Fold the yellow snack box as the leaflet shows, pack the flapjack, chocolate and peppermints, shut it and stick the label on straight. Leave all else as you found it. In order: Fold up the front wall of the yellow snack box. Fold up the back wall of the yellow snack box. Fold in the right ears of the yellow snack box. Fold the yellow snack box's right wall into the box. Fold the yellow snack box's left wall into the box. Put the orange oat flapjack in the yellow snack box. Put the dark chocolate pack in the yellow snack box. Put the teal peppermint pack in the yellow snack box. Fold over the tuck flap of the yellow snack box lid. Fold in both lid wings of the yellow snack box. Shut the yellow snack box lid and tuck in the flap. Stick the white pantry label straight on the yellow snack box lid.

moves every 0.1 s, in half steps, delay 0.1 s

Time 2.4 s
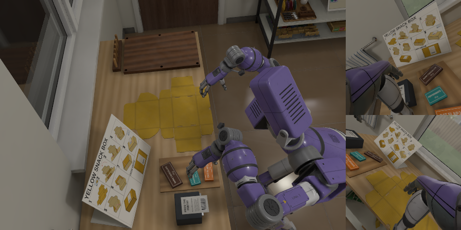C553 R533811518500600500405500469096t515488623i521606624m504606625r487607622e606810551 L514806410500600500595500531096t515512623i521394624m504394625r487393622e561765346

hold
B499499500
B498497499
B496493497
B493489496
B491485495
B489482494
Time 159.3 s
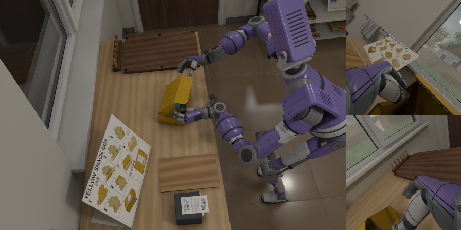C553 R491826566444555438440524576070t515504624i521589625m504589625r487590622e594793618 L483828502413514547549517585000t515460624i520445625m503446625r488447621e571830436

R432494492489468463500
R432494492489468463500
R436496490490468464500
R439496487491470467500
R444498486491474470500
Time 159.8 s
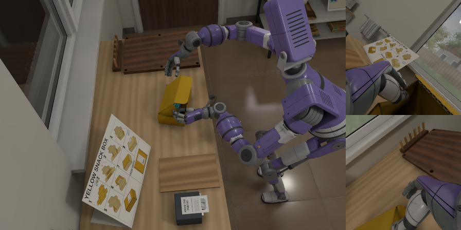C553 R475824564484560421434553553070t515504624i521589625m504589625r487590622e569792603 L483828502413514547549517585000t515460624i520445625m503446625r488447621e571830436

R458506469493480477500
R474520449496488486500
R489528443499494494500
R497528446
R504528460e502512497
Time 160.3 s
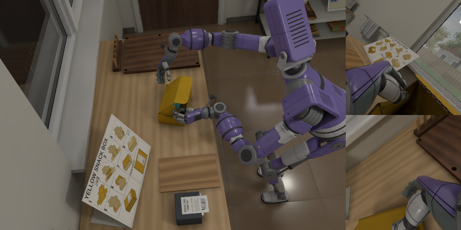C553 R467827552505556417436565541070t515504624i521589625m504589625r487590622e557792589 L483828502413514547549517585000t515460624i520445625m504446625r488447621e571830436

R508526471
R507518485499500502500
R502508494
Rt499500500
Lt499492498
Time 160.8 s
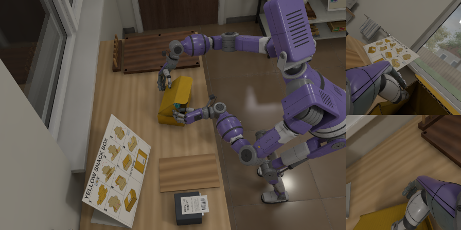C553 R469832546504556417436565541070t516504624i521589625m504589625r487591622e557794589 L483828502413514547549517585000t515460624i520445625m504446625r488447621e571830436

R500502500r500499499 Lt499493498i500508497
Rt498500500 Lt500497499i500504499
Lt501500500i499500500m500499500
Rr500499500 Lt500501500i500499500r500499500
Lt500502500i500498500m500498500r500498500
Lt500503500i500498500m500497500r500497500
Rt497501500 Lt500504500i500497500m500496500r500496500
Lt500509499i500491499m500491500r500491500
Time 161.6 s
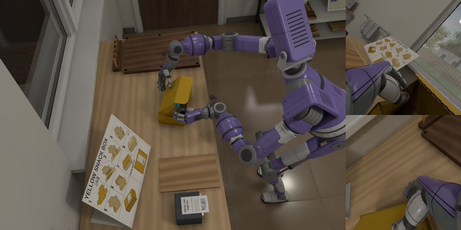C553 R468832547504556417436565540071t516504624i521589625m504589625r487590621e557794589 L483828503413515548550517585007t515464625i520441626m503443625r488444621e571830436

Rr500499501 Lt500512500i500489500m500488501r500491500
Li500492500r500490501
Lr500493501
Rt497502500
Rt496502500 Lr500498500
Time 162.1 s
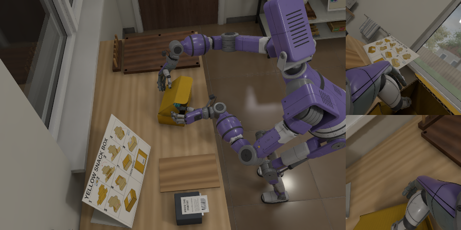C553 R468832547504556417436565541070t516504625i521589625m504589625r487590622e557794589 L483828503413515548550517585030t515476625i521431625m503431626r488431622e571830436

hold
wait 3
Rt496502499 L516498492e515510494
L539494480e536522480
Rr500499499 L556486471487502500500
Rt496502500 L561478472472506500500
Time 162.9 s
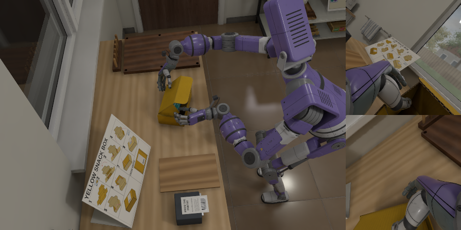C553 R469832546504556417436565541070t515504624i521589625m504589625r487590622e557793589 L491827499414517547550520584030t515476625i521431625m503431626r488430622e576832431

L560472476457512499500
Rr500501500 L556468481447514499500e504472434
L546468493443516501500e491466447
L531472509444516499500e479466468
L518472529443514498500e466468491
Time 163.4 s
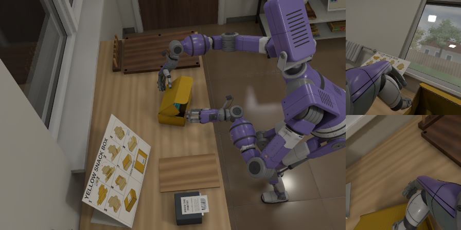C553 R469832546504556417436565540069t515505624i521589625m504589625r487590621e557793589 L504820496420539545559553560030t515476625i521431625m503431626r488430622e576826417

L508474545442514500500e456470514
Rt497501500 L501476557442516500500e449468526
L498478557443516498500e447466532
L498478557444514496500e447462537
L500476558443516498500e448458543
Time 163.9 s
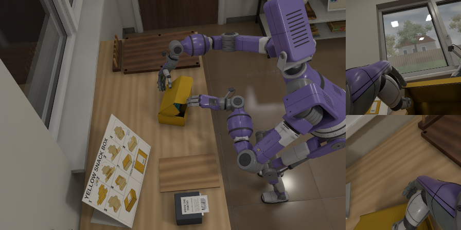C553 R468832547504556417436565541069t515505624i521589625m504589625r487590621e557793589 L505814509425560528565574517030t515476625i521431625m503432625r488430622e563817425

L498482570450514499500m501499500e451462555
Rt497500500 L496492586457512499500e455470576
L496500586473508499500e467480581
L498506570488504498500e485494567
R501500498502500501500 L498508544e496502543
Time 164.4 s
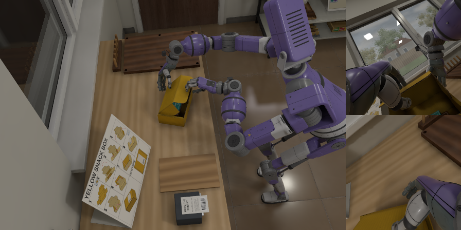C553 R468832547504556417436565541070t515505624i521589625m504589625r487590621e557793589 L504813529427567514566574487030t515476625i521431625m504431625r488430622e553811443

L498504519e499502517
hold
hold
L500502500
L499514502502502501500
L499528504500504500500
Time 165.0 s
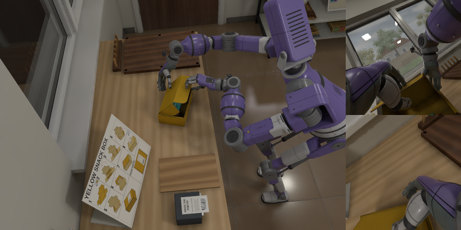C553 R469832547504556417436565541070t515505624i521589625m504589625r487590621e558793589 L504814531427567515566574487030t515476625i521431625m504431625r488430622e554811445

L496536502500504500500
Rt498500500 L492538501
R506500505500504500500 L488538503e506508499
R513500510500506500500 L485536503e503504502
R509502507500502503500t499499500 L479536504i501501500
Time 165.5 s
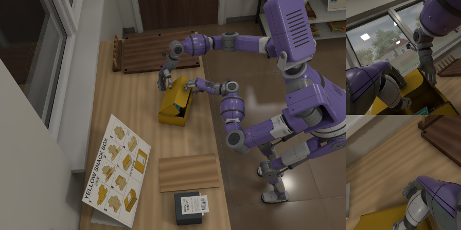C553 R470832547503556417437565542069t514505624i521589625m504589625r487590621e559794591 L502822532427567516565575485031t515476625i520430625m504431625r488430622e556814444

R504504501501496506500 L478538505
R504504495500492510500 L488536503
R507506495500490513500 L500534500
R508508493499490514500 L507530498
R508512493499490514500t497498500 L508532496i500498501e507508498
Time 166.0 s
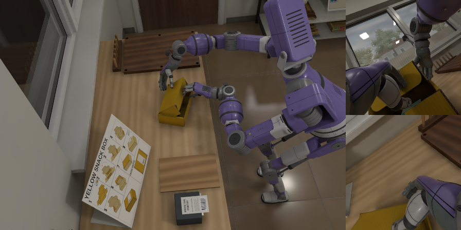C553 R471832547502556417430560539069t516505625i521589625m504589625r488590621e562796594 L500831533427567516565575485029t515476625i521432625m504432625r488430622e558818445

R508512493500490516500 L507534498i500499500m499499501
R506512492500490516500 L505534497
R505512494500490513500t495497499 L505530497m499497501
R505512494500492510500 L505524497m500497501
Rt495496499
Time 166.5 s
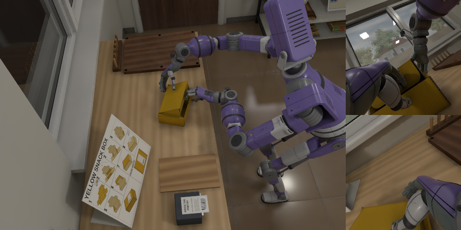C553 R472834546502556417420550532068t517506625i521589625m504589625r488590621e565799596 L503839532427567516565575485030t515476625i521431625m504432625r488430622e561821445

Rt494496499 Lm500497501
L496500499
Lm500496501
Rt493497499 L498498499t500499500m500498501r500501500
L519488495t500498500i500502500m500499501
R501504498500498503500 L540476486e501500483
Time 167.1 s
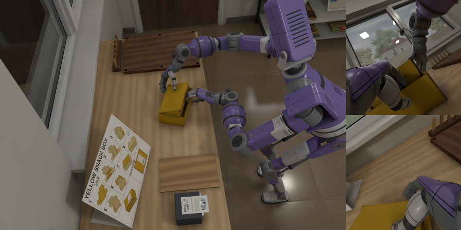C553 R473835546502556417419550532070t516504624i521589625m504589625r488590621e566799596 L504840532427567516565574485029t515475625i521431625m504432625r488431622e561821444

R504506498501496506500t493498500 L539462464498500493500e496490463
R504510498501494511500t494500500 L522452443496500486500m500500499e492476443
R504512495502492514500 L488446416496500479500m500501499e488456422
R504518495500490516500t494505500 L460442396494500472500e486438405
R502520494500490516500t495506500 L446438388494500469500e490426400
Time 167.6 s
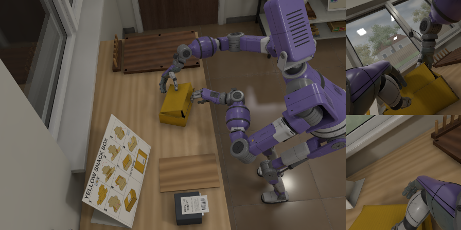C553 R473836545502556417414543528076t515499624i521589625m504589625r488590621e568802597 L508829517436575514573566483027t515474625i521433625m504432625r488431622e559812427

R502520497502490514500t495507500 L449440391494500472500e501422406
R502520497500492513500t495509500 L460446386494498475500e515424407
R500522497500492513500t495509500 L471454380495498478500e531432407
Rt495509501 L491472376497494488500e553452404
R498508499501498506500t496509501 L511488371498492496500e576464402
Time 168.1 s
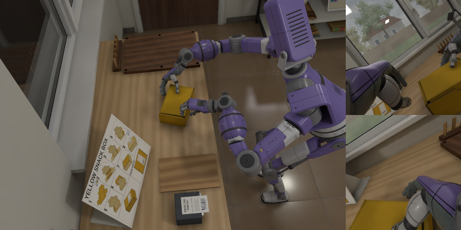C553 R474840544502556417408533520073t514501624i521589625m504589625r488590621e569805596 L498815485454588509586547481027t515474625i521433625m504432625r488431622e565794401

L529504370500490503500e596474405
Rt497509500 L539512370501488506500e612474410
Rt497510500 L540514373501488508500e619464421
Rt498510500 L540514373500488510500
L541514374500488510500
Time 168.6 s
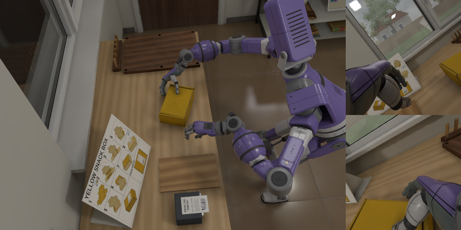C553 R474840544502556417407532520071t514503624i521589625m504589625r488590621e569805596 L507817450450586505586551490027t515474625i521433625m504432625r488431622e594785378

L541512374501490508500
Rt498509500 L540514373501490508500
L540514373501488508500
Rt498509500 L541514374501488508500
L541514371500488510500e573444507
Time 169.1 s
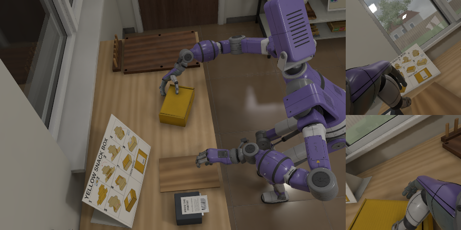C553 R474840544502556417407532520070t515504624i521589625m504589625r488590621e569805596 L517820416442581500581558499027t515474625i521433625m504432625r488431622e623765373

L536512383501490508500e565464508
L534512389501490508500e554480510
L527510414501492506500e538488507
L520508439500494503500e526496506
L509504469
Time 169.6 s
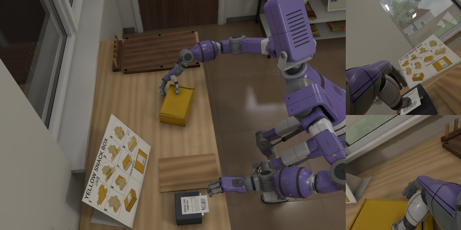C553 R474840544502556417407532520069t515505625i521589625m504589625r488590621e569805596 L526822388437577496577564506027t515474625i521433625m504432625r488431622e636760375

hold
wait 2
Rt497507499
hold
Rt496506499 L497500500499500502500
Rt496506500
